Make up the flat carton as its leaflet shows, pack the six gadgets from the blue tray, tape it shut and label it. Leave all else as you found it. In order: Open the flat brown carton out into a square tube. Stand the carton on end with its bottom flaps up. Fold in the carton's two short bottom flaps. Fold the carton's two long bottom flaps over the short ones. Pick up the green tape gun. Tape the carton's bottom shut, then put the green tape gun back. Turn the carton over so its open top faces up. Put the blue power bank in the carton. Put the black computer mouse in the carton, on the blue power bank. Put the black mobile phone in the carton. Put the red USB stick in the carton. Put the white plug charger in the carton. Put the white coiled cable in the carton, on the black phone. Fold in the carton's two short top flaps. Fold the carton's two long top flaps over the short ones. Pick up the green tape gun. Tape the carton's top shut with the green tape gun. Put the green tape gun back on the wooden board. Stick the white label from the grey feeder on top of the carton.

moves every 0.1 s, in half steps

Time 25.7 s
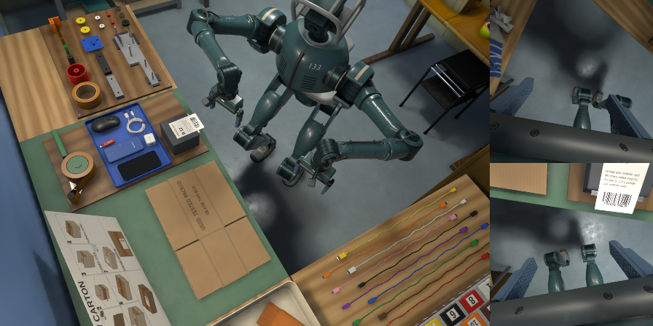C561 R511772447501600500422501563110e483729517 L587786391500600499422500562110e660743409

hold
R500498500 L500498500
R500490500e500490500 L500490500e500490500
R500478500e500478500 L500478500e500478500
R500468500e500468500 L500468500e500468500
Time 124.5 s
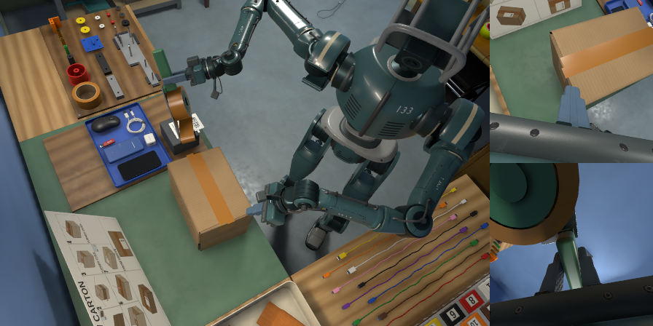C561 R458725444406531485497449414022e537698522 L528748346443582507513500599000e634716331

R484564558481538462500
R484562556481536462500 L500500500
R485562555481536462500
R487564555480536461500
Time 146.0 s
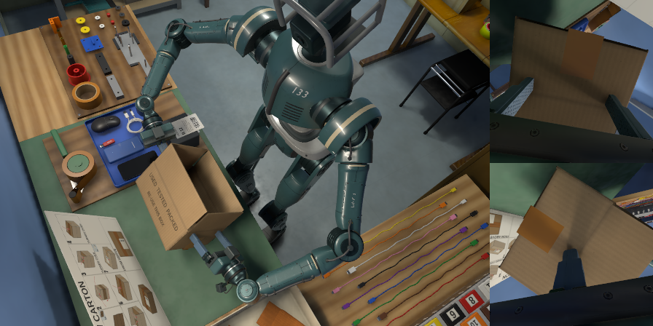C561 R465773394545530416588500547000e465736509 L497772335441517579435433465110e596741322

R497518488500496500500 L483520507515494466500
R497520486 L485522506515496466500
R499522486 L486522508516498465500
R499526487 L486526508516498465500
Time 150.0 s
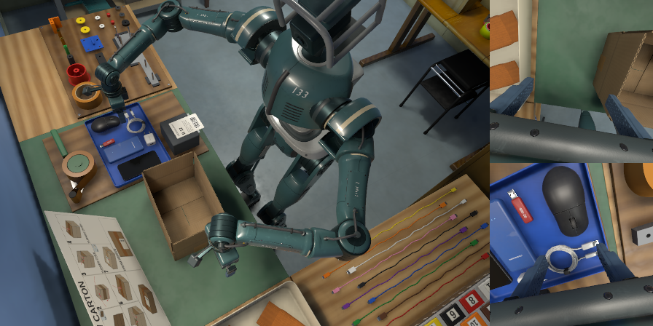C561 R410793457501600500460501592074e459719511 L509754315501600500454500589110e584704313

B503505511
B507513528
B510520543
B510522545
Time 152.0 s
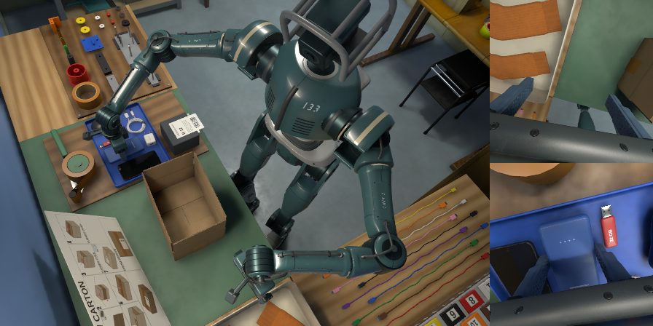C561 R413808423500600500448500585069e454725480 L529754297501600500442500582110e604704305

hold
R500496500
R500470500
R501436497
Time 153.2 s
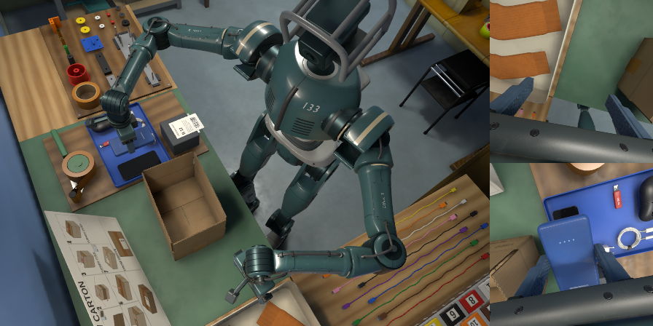C561 R431765407499600500450500586068e451712480 L529754297501600500442500582110e604705305

R587462422499504498500
R590472419499504498500
R593480416500504500500e497498417
R595486415e502498409
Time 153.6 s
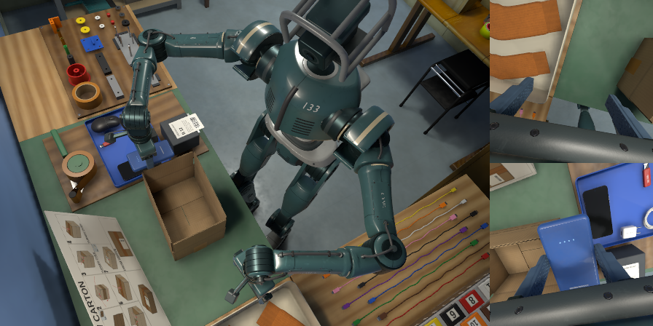C561 R450759389500600500452500588068e450712464 L529754297501600500442500582110e604704305

R595490415500504500500e509500404
R587496422e514502411
R554498451
R519498484
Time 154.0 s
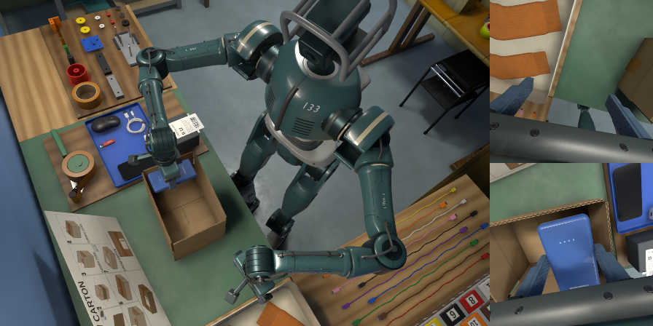C561 R468758373499600501454499589068e452712447 L529754297501600500442500582110e604704305

hold
hold
hold
hold
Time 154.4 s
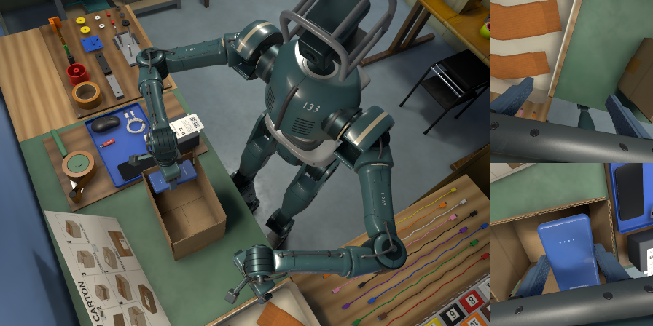C561 R468757373500600500454500589068e452712447 L529754297501600500442500582110e604704305

R501540502500502500500
R501584504
R498608505
R496610506
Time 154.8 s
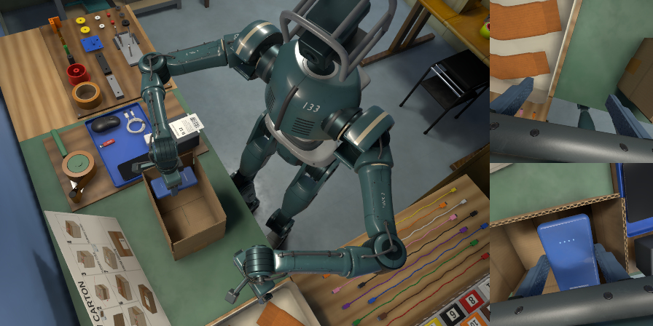C561 R468772374500600500455500589068e453719448 L529754297501600500442500582110e604704305

R497612508
R497612508e511542506
R495612509e514540503
R497604508e515540500
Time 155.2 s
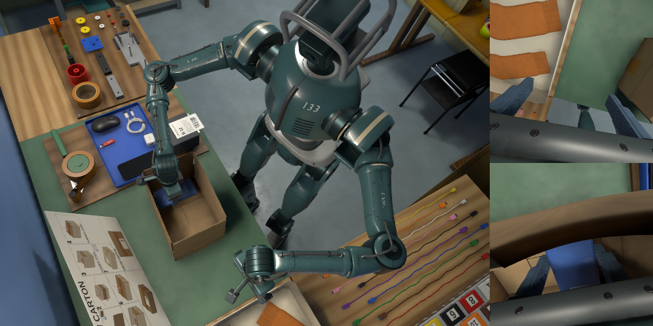C561 R466797376500600500455500589068e455729449 L529754297501600500442500582110e604704305

R500576504
R501548502499500498510
R500520500499500498508
R500506500500500500500
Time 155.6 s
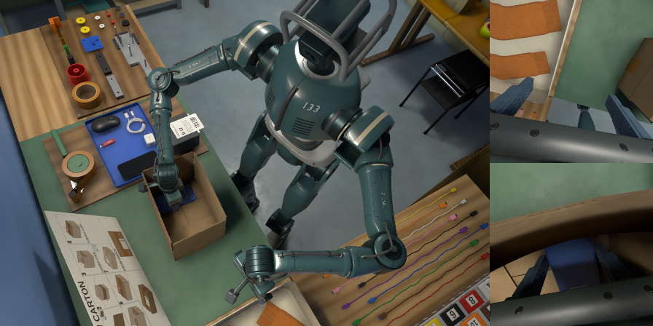C561 R466809376500600500455500589076e458734449 L529754297501600500442500582110e604704305

hold
R500492500
R502458499
R502418499
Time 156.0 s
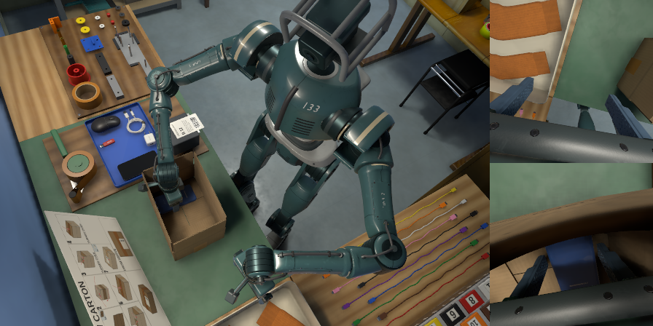C561 R466806376500600500455500589076e457733449 L529754297501600500442500582110e604704305

R500392496
R502382493e482448498
R505378491e484444493
R506378493500500500497e487444490
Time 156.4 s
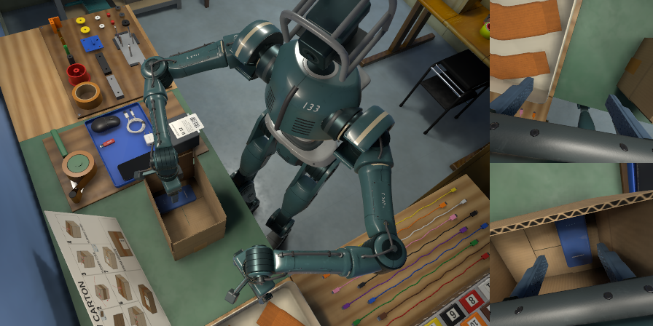C561 R467784375500600500455500589076e453722449 L529754297501600500442500582110e604704305

R503384497
R493396505
R466432533
R436468562
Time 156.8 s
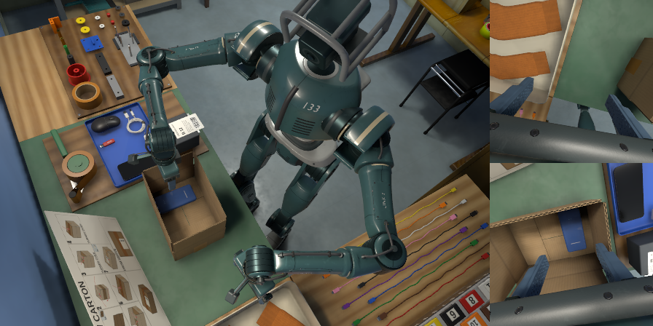C561 R465760377500600499455500589073e451713452 L530754297501600500442500582110e604704305

R418488582502498499500
R414498588
R414504586
R414510586500498500500e505490584
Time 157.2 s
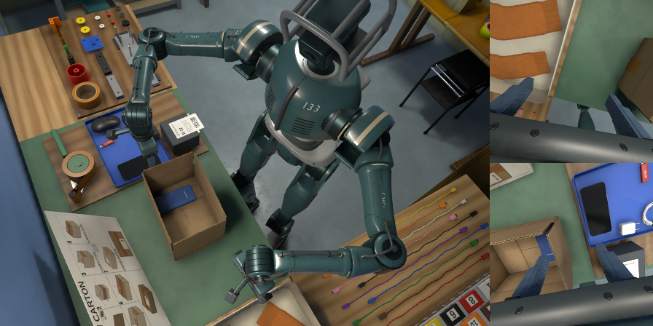C561 R447758396500600500454500589073e450711471 L529754297501600500442500582110e604704305

R414516586e509488576
R414520586502498499500
R415520585
R415522585500498500500
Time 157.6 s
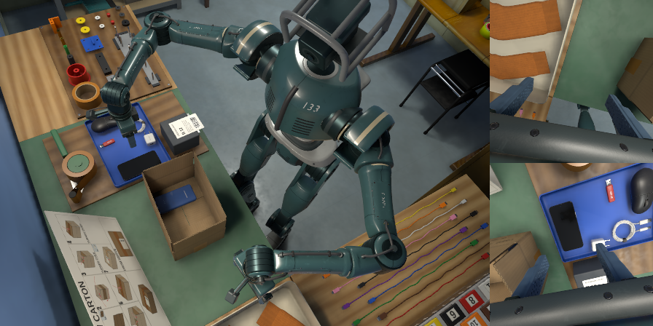C561 R428762414501600500453500588073e452710486 L529754297501600500442500582110e604704305

R418532582
R423546578501498502500
R427560572
R432572566500498500500
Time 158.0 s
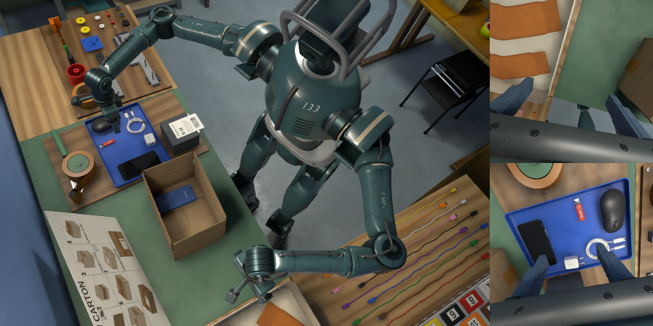C561 R411772432500600500451500587073e455711493 L529754297501600500442500582110e604704305

R433580565
R435582564
R443584557501498502500e496524480
R453584544e495522472
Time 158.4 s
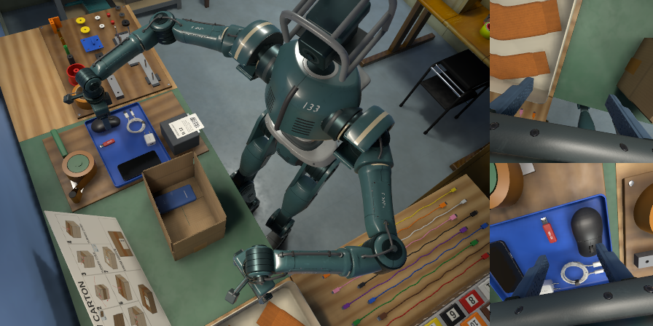C561 R398790446500600500451501587073e455716491 L529754297501600500442500582110e604704305

R474554526e496518478
R491518506
hold
hold
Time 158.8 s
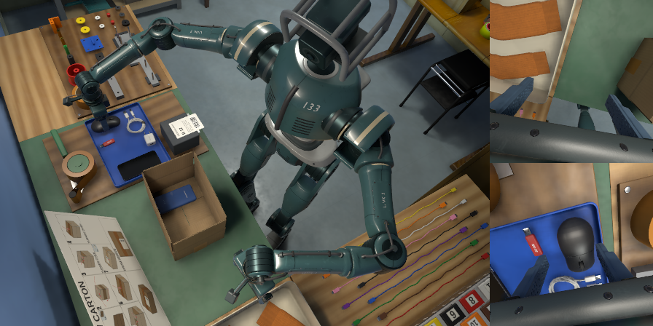C561 R394797449500600500450500587073e455718488 L529754297501600500442500582110e604704305

hold
hold
R491516506500502500504
R485532510500504500500
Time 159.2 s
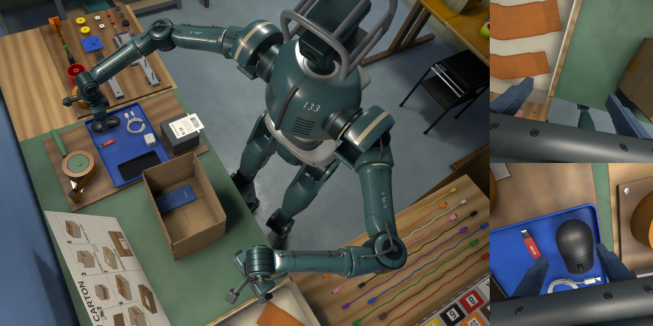C561 R393799450500600500451500587076e455719488 L529754297501600500442500582110e604704305

R490534508
R498526501
R505514491
R510506481
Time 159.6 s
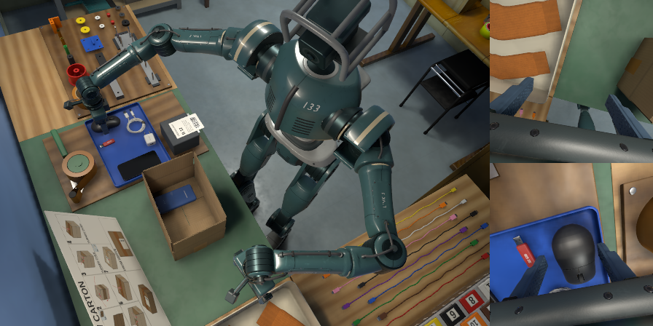C561 R393804449500600500452500588077e454722485 L529754297501600500442500582110e604704305

R507510486
R503518497
R500520504
R497518503500500500475
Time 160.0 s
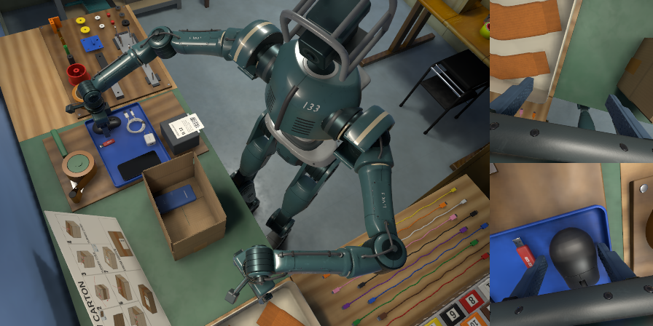C561 R394807449500600500452500588076e455723483 L529754297501600500442500582110e604704305

R498512501
hold
hold
R500496500
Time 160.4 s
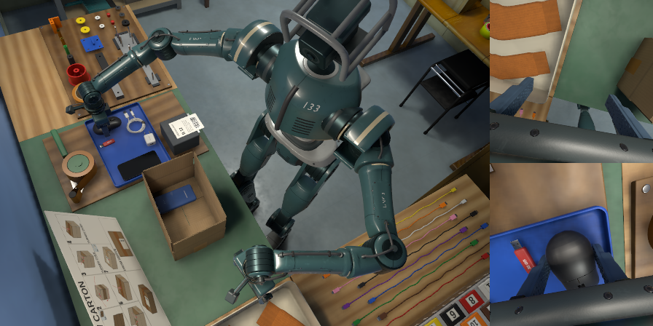C561 R393808448500600500452500588063e455724483 L529754297501600500442500582110e604704305

R500468500
R503438497
R519422482
R538424466
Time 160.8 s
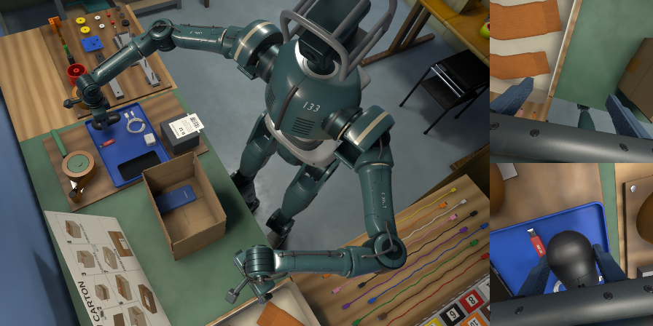C561 R396795446499600500452500588063e455719488 L529754297501600500442500582110e604704305

R557426447
R568426434e501470519
R573426428499502498500e498476507
R573428428e497482499
